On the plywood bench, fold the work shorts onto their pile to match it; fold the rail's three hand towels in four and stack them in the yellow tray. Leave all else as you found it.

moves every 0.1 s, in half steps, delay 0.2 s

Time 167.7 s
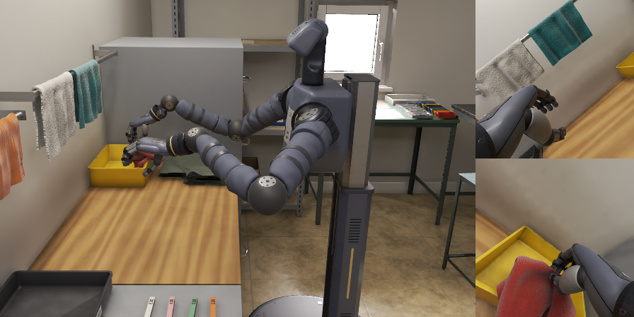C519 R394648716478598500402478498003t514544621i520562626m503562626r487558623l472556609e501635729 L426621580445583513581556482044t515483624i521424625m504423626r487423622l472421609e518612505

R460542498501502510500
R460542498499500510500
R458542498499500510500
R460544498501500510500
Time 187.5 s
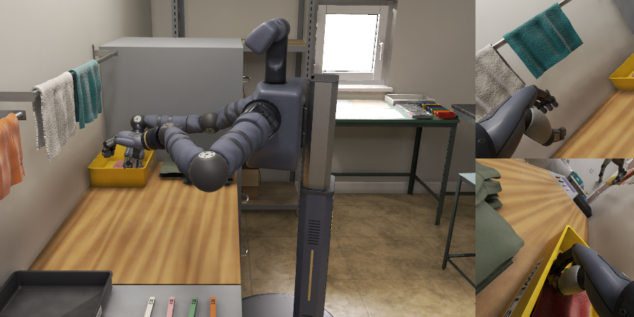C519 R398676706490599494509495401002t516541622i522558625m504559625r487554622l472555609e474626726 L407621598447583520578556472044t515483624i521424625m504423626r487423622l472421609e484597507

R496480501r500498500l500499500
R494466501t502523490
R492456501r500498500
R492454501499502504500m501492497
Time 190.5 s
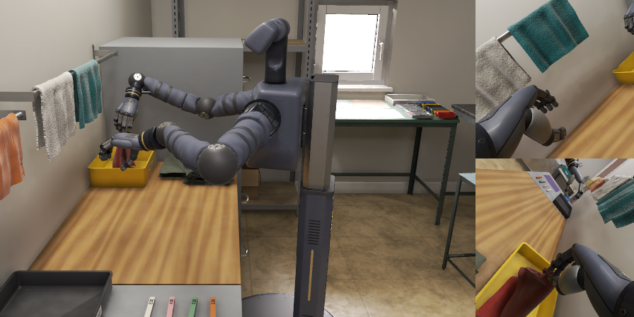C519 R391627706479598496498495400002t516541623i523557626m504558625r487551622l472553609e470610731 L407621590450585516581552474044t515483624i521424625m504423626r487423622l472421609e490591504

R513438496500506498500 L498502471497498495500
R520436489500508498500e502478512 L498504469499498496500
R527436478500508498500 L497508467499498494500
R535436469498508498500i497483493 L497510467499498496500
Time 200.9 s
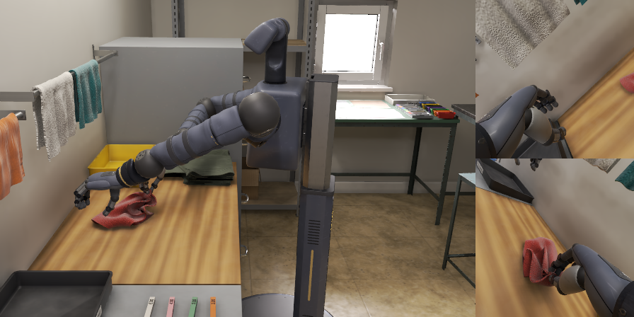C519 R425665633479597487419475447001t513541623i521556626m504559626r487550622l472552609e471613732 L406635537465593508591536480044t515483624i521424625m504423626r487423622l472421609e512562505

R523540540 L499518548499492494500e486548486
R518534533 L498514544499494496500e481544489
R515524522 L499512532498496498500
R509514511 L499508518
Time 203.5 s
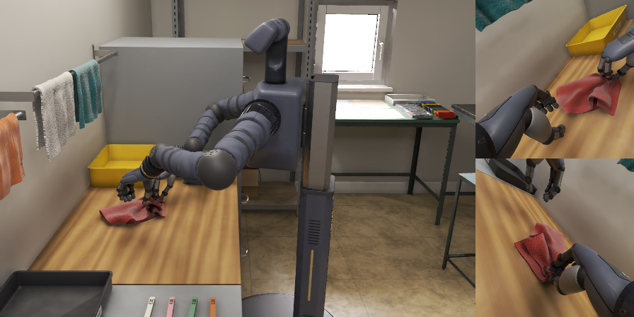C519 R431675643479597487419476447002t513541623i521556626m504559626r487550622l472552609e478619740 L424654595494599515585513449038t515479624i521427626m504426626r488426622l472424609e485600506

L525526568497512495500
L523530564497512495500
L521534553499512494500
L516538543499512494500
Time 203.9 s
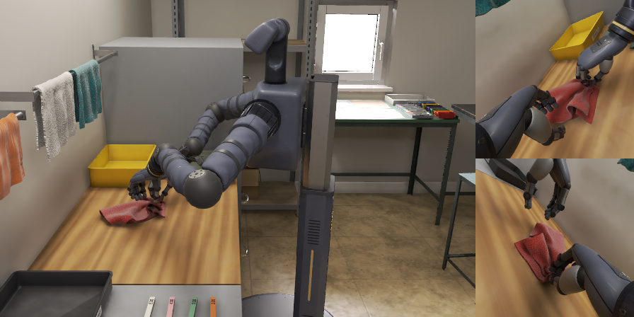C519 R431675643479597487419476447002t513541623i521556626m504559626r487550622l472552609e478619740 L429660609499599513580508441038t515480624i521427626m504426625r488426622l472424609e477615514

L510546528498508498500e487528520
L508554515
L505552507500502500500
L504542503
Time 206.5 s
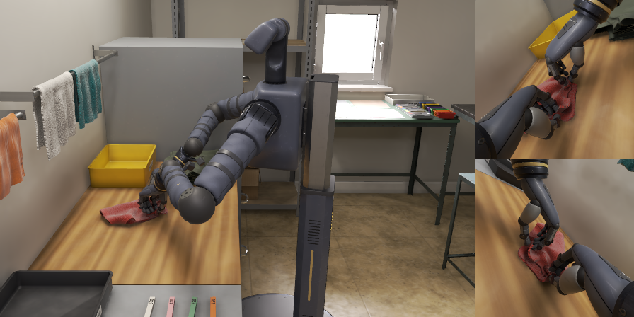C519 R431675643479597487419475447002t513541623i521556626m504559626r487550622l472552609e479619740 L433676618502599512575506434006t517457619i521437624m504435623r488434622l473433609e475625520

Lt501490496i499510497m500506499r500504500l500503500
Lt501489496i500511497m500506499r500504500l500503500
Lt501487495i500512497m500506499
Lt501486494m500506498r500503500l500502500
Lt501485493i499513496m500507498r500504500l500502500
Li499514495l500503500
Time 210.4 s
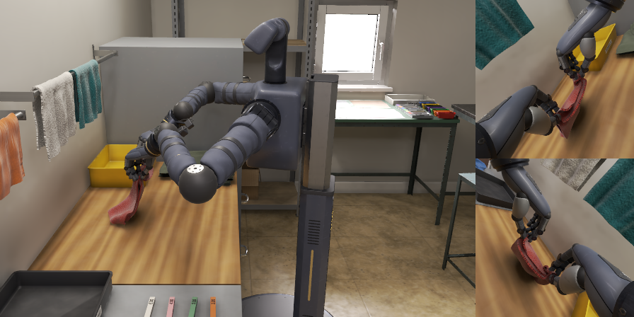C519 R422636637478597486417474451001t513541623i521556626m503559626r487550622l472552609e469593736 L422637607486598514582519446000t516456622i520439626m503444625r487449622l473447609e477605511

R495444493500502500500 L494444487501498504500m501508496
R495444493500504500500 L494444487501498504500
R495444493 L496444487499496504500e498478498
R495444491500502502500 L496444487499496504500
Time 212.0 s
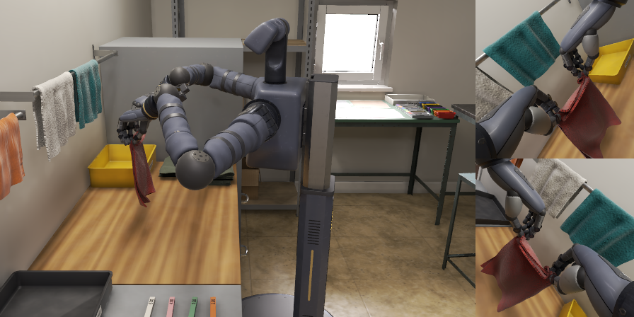C519 R419606633476596486416473454001t512542623i519557626m504559626r487550622l472552609e467576730 L419607600477596514583527451000t516455622i520439626m504444625r487449622l473447609e475598511

hold
hold
hold
hold
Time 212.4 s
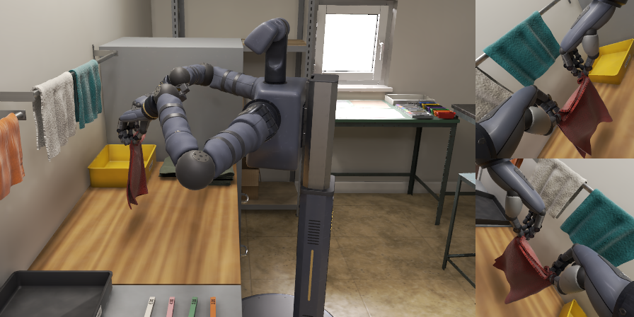C519 R419606633476596486416473454001t512542623i519557626m504559626r487550622l472551609e467576730 L419607600477596514583527451000t516455622i520439626m504444625r487449622l473447609e475598511

hold
hold
hold
hold
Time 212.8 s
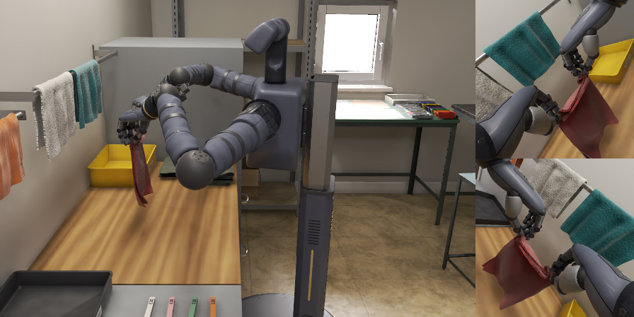C519 R419606633476596486416473454001t512542623i519557626m504559626r487550622l472551609e467576730 L419607600477596514583527451000t516455622i520439626m504444625r487449622l473447609e475598511

hold
hold
hold
hold
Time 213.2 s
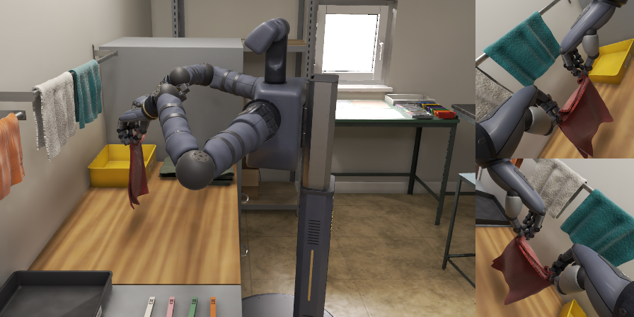C519 R419606633476596486416473454001t512542623i519557626m504559626r487550622l472551609e467576730 L419607600477596514583527451000t516455622i520439626m504444625r487449622l473447609e475598511

hold
hold
hold
hold
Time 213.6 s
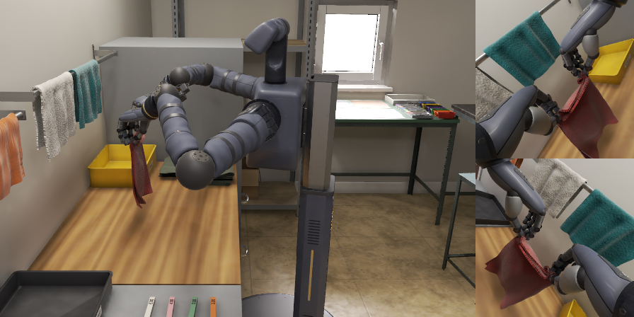C519 R419606633476596486416473454001t512542623i519557626m504559626r487550622l472551609e467576730 L419607600477596514583527451000t516455622i520439626m504444625r487449622l473447609e475598511

hold
hold
hold
hold
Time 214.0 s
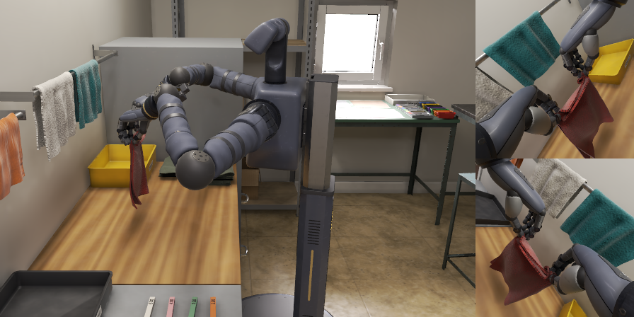C519 R419606633476596486416473454001t512542623i519557626m504559626r487550622l472551609e467576730 L419607600477596514583527451000t516455622i520439626m504444625r487449622l473447609e475598511

hold
hold
hold
hold
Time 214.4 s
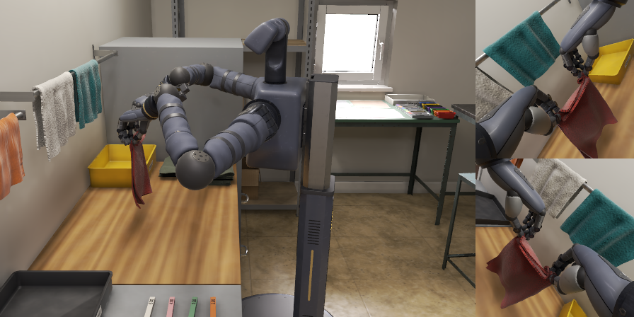C519 R419606633476596486416473454001t512542623i519557626m504559626r487550622l472551609e467576730 L419607600477596514583527451000t516455622i520439626m504444625r487449622l473447609e475598511

hold
hold
R508512503 L508512501
R516528502 L516524500500500498500
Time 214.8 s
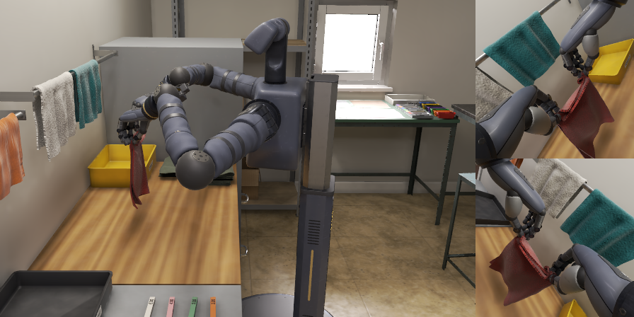C519 R419606633476596486416473454001t512542623i519557626m504559626r487550622l472551609e467576730 L419607600477596514583527451000t516455622i520439626m504444625r487449622l473447609e475598511

R520542503502500498500 L520538499498500498500
R518550503503500496500 L518548501498500498500
R510552503503500496500 L510550499498500498500
R500550502 L502548500
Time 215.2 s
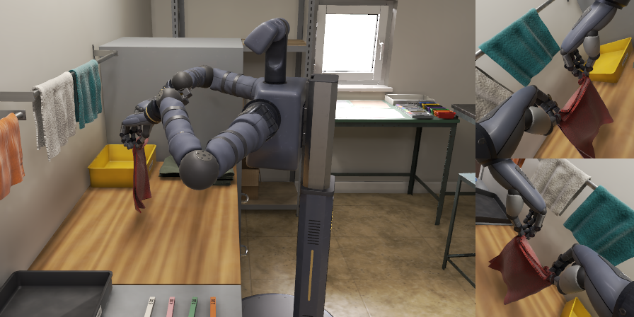C519 R422613633477596487416474454001t512542623i519557626m504559626r487550622l472551609e467580731 L423613601478597513583525450000t516455622i520439626m504444625r487449622l473447609e480597509

R484546502 L486546498
R467542501e497518495 L470544498
R455540502500500502500 L456540498500500502500
R449536501 L450538497502500502500
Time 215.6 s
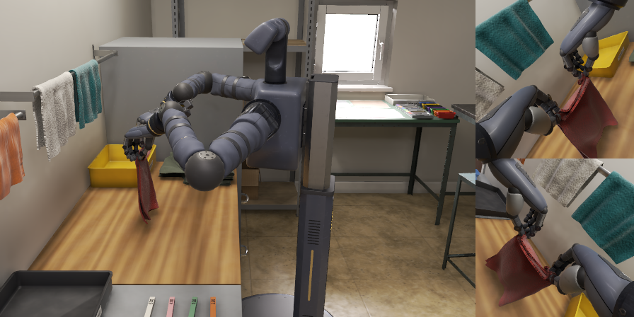C519 R421623633478597488415475453001t512542623i519557626m504559626r487550622l472551609e466586731 L421623601479597513583525450000t516455622i520439626m504444625r487449622l473447609e481599508

R451536501499500504500 L452538499502500502500
R453536502 L456538498
R455536502499500504500 L456536498501500504500
R453536502 L454536498
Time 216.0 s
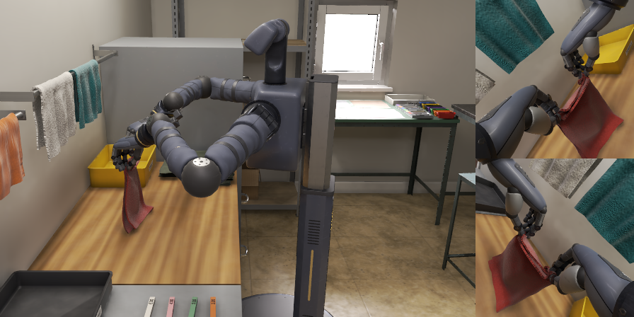C519 R411631633477596487416473453001t512542623i519557626m504559626r487550622l472551609e465591729 L411631600478597514583526450000t516455622i520439626m504444625r487449622l473447609e478604510

R455536502499500504500i501482493 L456536498501498504500
R455536502 L456538498
R457538502497500504500m501489495e496522485 L458540498501500504500
R457538502r500499500e496518485 L460540498
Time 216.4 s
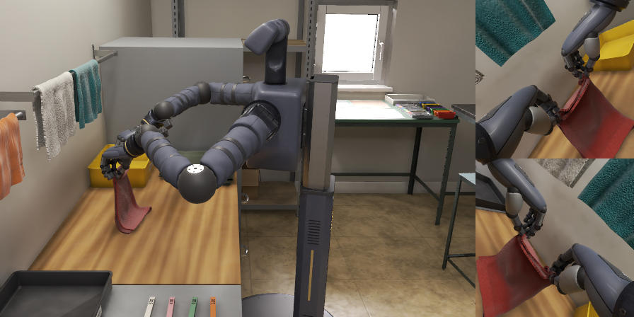C519 R403637633475596487416472453001t512542623i520557626m504559627r487550622l472551609e465595727 L403637600476596515582528451000t516455622i520439626m504444625r487449622l473447609e476608512

R459540502497502504500e496524483 L462542499501500504500
R462542501 L462544499
R462542501499500504500 L462544499501500504500
R462544501499500506500 L464546499
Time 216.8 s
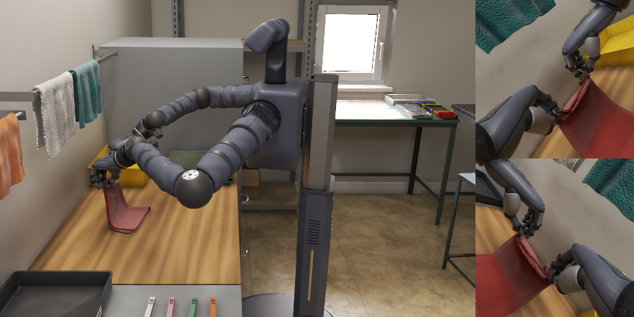C519 R393647633473595485417469454000t514542623i522556626m504558626r487549622l472551609e464601722 L393647600474595516582531451000t516455622i520439626m504444625r487449622l473447609e473614516

R462544501497500506500 L464544499501500504500
R462544501 L464542499
R462544501499500504500 L464542499502498502500
R464542501499500504500 L464544497502498502500
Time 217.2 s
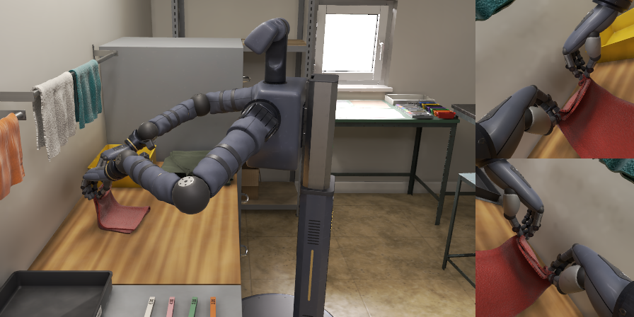C519 R385656633471594484417466455000t514542623i522556626m504558626r487549622l472551609e463607718 L385656600472594517581533451000t516455622i520439626m504444625r487449622l473447609e471619519

R464542501 L464544497501500504500
R464544501497500504500 L466544499
R464544501e495516463 L466544499502500502500
R465544503 L466542499502500502500
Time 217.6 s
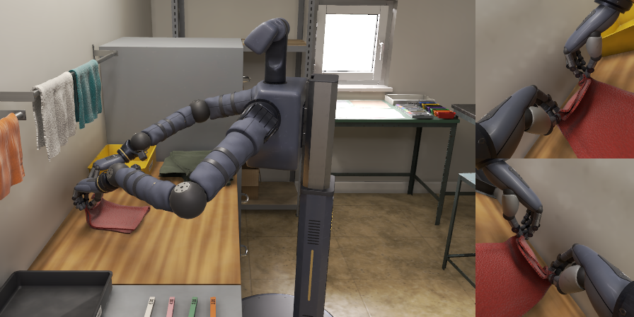C519 R377665633469594483418465455000t514542623i522556626m504558626r487549622l472551609e463613711 L377665600470594518580535452000t516455622i520439626m504444625r487449622l473447609e468624524

R469534502500500502500 L472534498
R480526499500500502500 L480522499
R490512501 L490510499500498502500
L498504500
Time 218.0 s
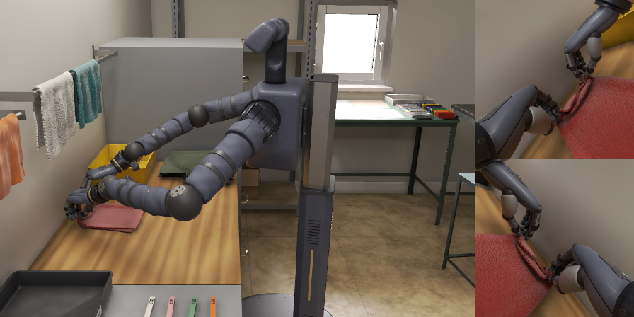C519 R370673633468593482419463455000t514542623i522556626m504558626r487549622l472551609e462614704 L371674600469593519580536452000t516455622i520439626m504444625r487449622l473447609e466627528

hold
hold
hold
Rt503518493i498487495m500491496r500502500l500502500 Lt501486494i500516494m501506497r500499500l500499500
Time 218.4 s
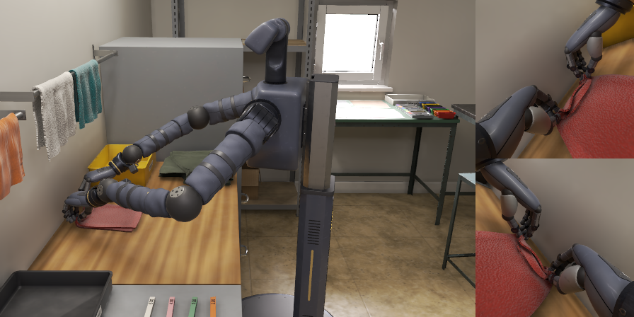C519 R369674633467593482419463455000t514542623i522556626m504558626r487549622l472551609e462615703 L370675599468593519580537453000t516455622i520439626m504444625r487449622l473447609e466628528

Rt502504499i499496498m500497498r500507500l500505500 Lt500499500i500508497m501501499r500495500l499495500
R498502502t501495501i499502499m500500499r500508500l501506500 Lt499508502i500503499m500498500r500493500l499493500
Rt502494501r500508500l500507500 L498500500t498510502m500497500r500494500l500494500
Rt501494501i499501499m500500499l500506500 Lt498509502i500503499l500496500
Rt501492501i499503500m500503500r500505500l499506500 Lt499509501i500500499m500496500r500496500l500495500
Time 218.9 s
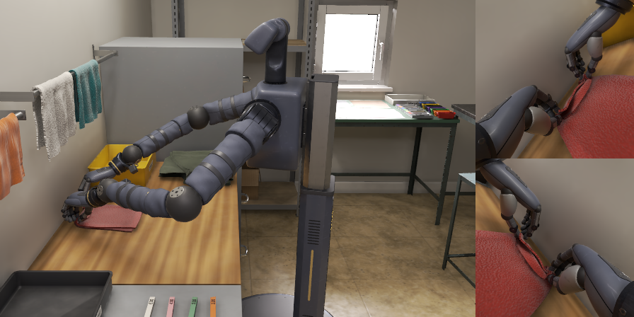C519 R369674633467593482419463455005t515538624i521559625m504558626r487557622l473557609e462615703 L370675599468593519580537453006t516462624i521440626m504443625r487443621l472441609e466628528

R500498498t500492501i500503500m500503500 Lt499504500i500499499
Lt500501500i500498500
Rt500496500 L500498500
Rt500495500i500503500m500503500r500503500l500503500 Lt500502500i500496500m500497500r500497500l500497500
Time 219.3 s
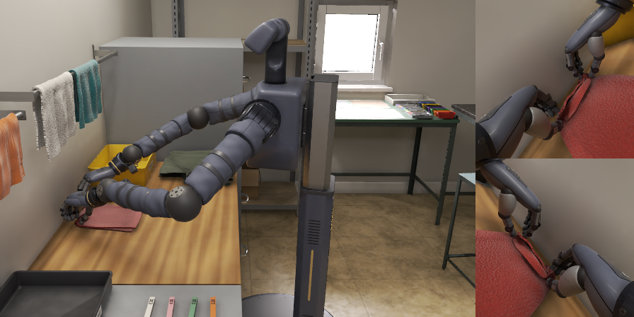C519 R369674633467593482419463455016t515530625i521562625m504561625r487562622l472563609e462615703 L370675599468593519580537453014t515469624i521440625m504439625r487439622l472436609e466628528

Rt500499500i500503500 L500498500i500497500
R498498500t500499500i500505500m500505500r500505500l500505500 L500498502t500503500i500496500m500496500r500496500l500497500
R498496500i500503500 L498496502t500503500i500496500m500496500r500496500l500497500
R500492500t500498500i500503500m500504500r500504500l500504500 L498492500t500504500i500496500m500496500r500496500l501496500
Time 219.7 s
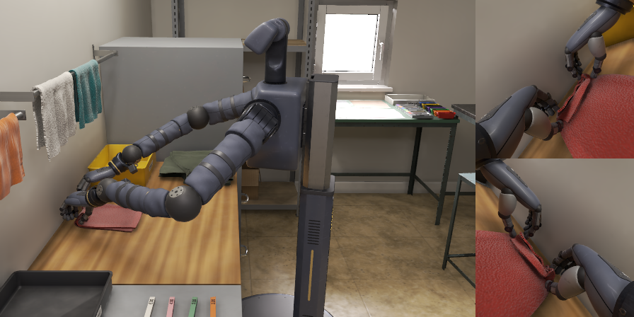C519 R369674633467593482419463455022t515528625i521565625m504564625r487565622l472567609e462615703 L370674599468593519580537453019t515470624i521436625m504436625r487436622l472433609e466628528

R502478500 L502480498r500497500e497484492
R502464502t500497500i500502500m500503500r500503500l500503500 L504466499t500504500i500497500m500497500r500497500l500497500
R506458501500502500500 L506458497l500498500
R512460500499504496500t500497500i500503500m500503500r500503500l500503500 L511458495501496496500t501504500i500496500m500496500r500496500l500496500
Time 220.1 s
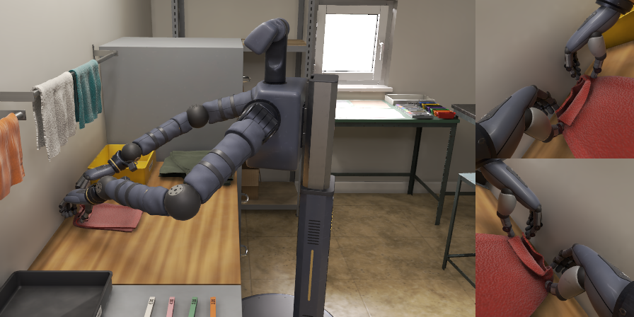C519 R369670633467593482419463455028t515526625i521568625m504568625r487569622l472571609e461612705 L370670599468593519580537453027t514474624i521432625m504432625r487431622l473429609e465625527

R517474496500508488500t500496500i500503500m500503500r500503500l500504500 L517472494502490488500t501504500
R521490495499512480500i500503500m500503500 L521490493501484480500t500504500i500496500m500496500r500496500l500496500
R530500490499514476500t500495500i500504500m500504500r500504500l500504500 L529500492501482476500t500504500i500496500m500496500r500496500l500496500
R540504487499514476500t500497500 L538502491501480476500t500504500i500496500r500496500l500496500
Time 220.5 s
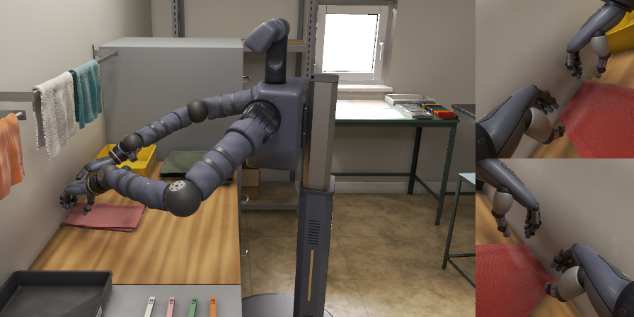C519 R373664632474595483414469460035t515522625i521572625m504572625r487573622l473575609e460608707 L373665598474595517586531458036t515479624i521428625m504428625r487427622l473425609e466623525

R549506485499514476500t500495500i500505500m500505500r500505500l500505500 L548506489501480476500t500505500i500496500m500496500r500496500l500496500
R553508483497514477500t500497500i500503500m500503500r500503500l500503500 L554508487501482476500i500497500r500497500l500497500
R547508482499512482500t500496500i500504500m500504500r500504500l500504500 L548506489501484480500t500503500i500497500m500496500r501497500l500497500
R536508487500508486500 L535506493500488486500t500502500m500498500
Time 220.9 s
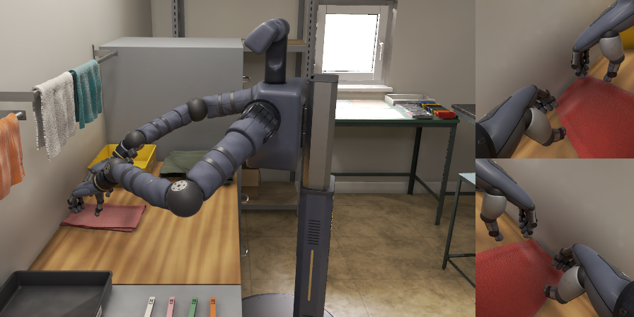C519 R383666629489598484406485470045t515517625i521577625m504577625r487577622l473580609e460608707 L383666596489598516595515472046t515484624i521423625m504423625r487422622l473420609e468622523

R521504493501504492500 L519504497499494492500
Lr500499500
hold
hold
